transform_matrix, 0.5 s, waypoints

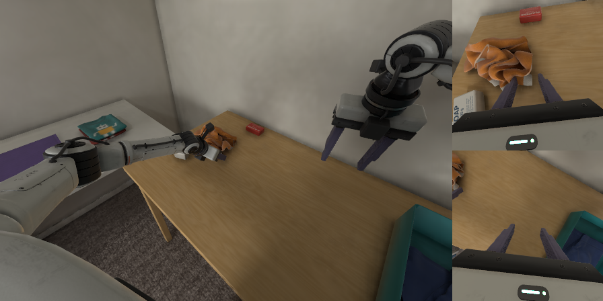R 568 -81 1029, 20 0 -98, 2 -100 0, 71. L 693 344 772, 67 -6 -74, -14 -99 -5, 57. Base. Head 26 41. Camera 145 36 1346, 68 33 -66, 44 -90 0
right matrix: 0.979 0.022 0.201 0.568 0.022 -1.000 0.002 -0.081 0.201 0.002 -0.980 1.029; gripper: 0.071
left matrix: 0.731 -0.140 0.668 0.693 -0.136 -0.989 -0.058 0.344 0.669 -0.049 -0.742 0.772; gripper: 0.057
base: 0.000 0.000 0.000
head: 0.451 0.719

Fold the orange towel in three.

right matrix: 0.980 0.022 0.200 0.568 0.022 -1.000 0.002 -0.081 0.200 0.002 -0.980 1.029
left matrix: 0.731 -0.140 0.668 0.693 -0.136 -0.989 -0.059 0.344 0.668 -0.048 -0.742 0.768
head: 0.449 0.720
